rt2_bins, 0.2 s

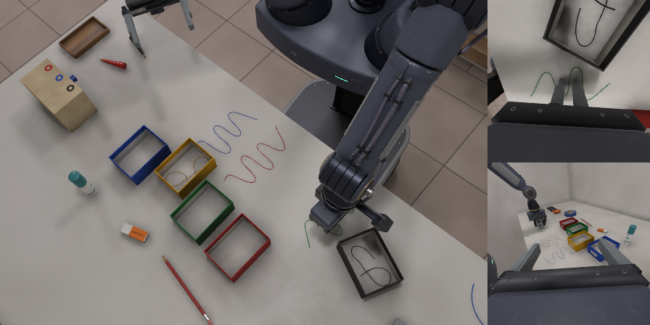R 390 -271 191, 57 80 -20, 81 -58 -2, 110. L 479 225 12, 0 0 -100, 99 -16 0, 14. Camera 763 310 886, -29 -33 -90, -60 80 -10

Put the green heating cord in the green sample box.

0 128 128 128 128 128 128 0 128 128 127 128 128 128 255
